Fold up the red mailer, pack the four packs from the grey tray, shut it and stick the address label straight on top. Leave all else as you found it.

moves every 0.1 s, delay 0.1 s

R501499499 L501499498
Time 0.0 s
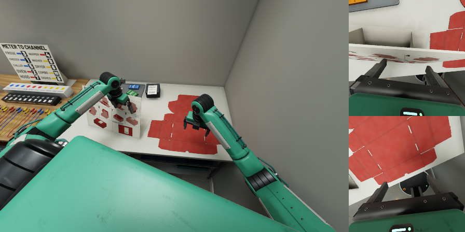C552 R529651339500600500593500463110e585632272 L421650377500600500593500464110e370607300 E522552

R501496499 L501496499
R500489499e499490501 L500489499e501491502
R500481498e499481501 L500480499e501482501
R500476498e499477501 L500475498e501478501
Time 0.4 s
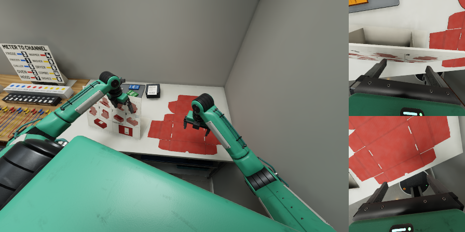C552 R529651339500600500593500463110e584632272 L421649377500600500593500464110e370607300 E522552

R501475498e499477502 L501475497e501479502
R501477499e500478502 L501477498e501480502
R501483499e500480500 L501482499e502482501
Re500488499 Le502490500
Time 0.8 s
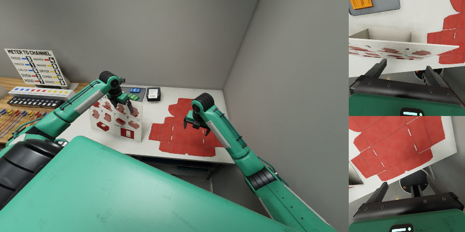C552 R529651339500600500593500463110e584632273 L422649377500600500593500464110e370607300 E522552

R500498498
hold
hold
R501498499
B500501501
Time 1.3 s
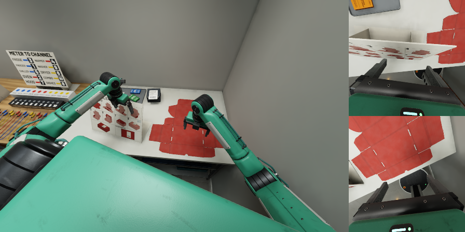C552 R529651339500600500593500463110e585632272 L422650377500600500593500464110e370607300 E522552

B502506509
B506518525
B509531542
B511539554
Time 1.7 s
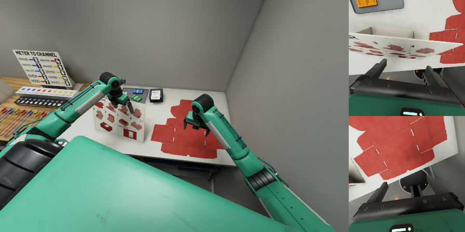C552 R528651340499600500593501463110e579632277 L420649378499600501593501464110e364607301 E522552

B511543559
B511540556
B509532545
B506520529
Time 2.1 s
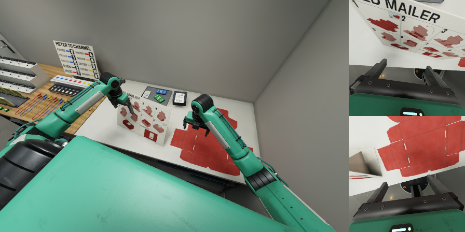C552 R530651338500600500593499463110e585632272 L422651376501600500593499464110e370607297 E522552

hold
hold
hold
hold
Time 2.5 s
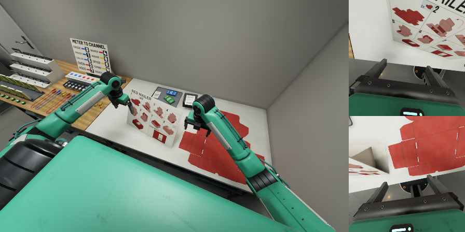C552 R530651339500600500593500463110e585632272 L422650377500600501593500463110e370607300 E522552

hold
hold
hold
hold
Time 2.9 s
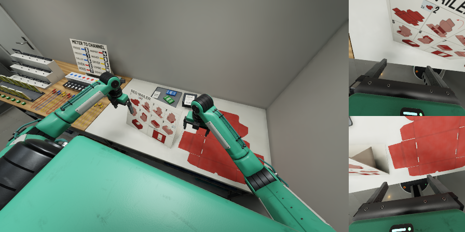C552 R529651339500600500593500463110e585632272 L422650377500600500593500464110e371607299 E522552

hold
hold
E496499
E477497
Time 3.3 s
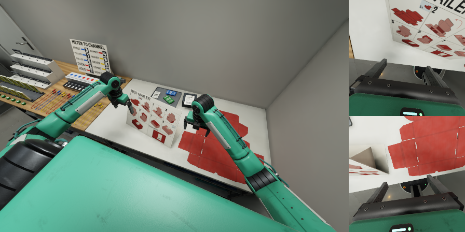C552 R529651339500600500593500463110e584632272 L421650377500600500593500464110e370607300 E522552

E448494
E423491
E415489
E431491
